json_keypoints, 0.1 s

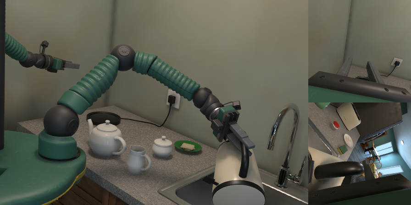R 27 -781 1178, -79 -53 -32, -36 -3 93, 23. L 746 -37 1206, 82 -54 -17, -55 -83 0, 47. Base. Camera -1015 -532 1589, 96 4 -28, 8 -99 12
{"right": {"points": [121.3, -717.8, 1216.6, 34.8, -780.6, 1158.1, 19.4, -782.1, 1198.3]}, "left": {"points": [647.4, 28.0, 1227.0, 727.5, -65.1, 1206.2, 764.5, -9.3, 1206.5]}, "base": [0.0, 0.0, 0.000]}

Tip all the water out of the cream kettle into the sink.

{"right": {"points": [140.1, -714.7, 1210.0, 45.6, -778.1, 1170.7, 40.1, -778.7, 1190.0]}, "left": {"points": [646.9, 29.7, 1227.2, 727.0, -63.5, 1206.6, 764.0, -7.7, 1206.8]}, "base": [0.0, -0.1, 0.000]}
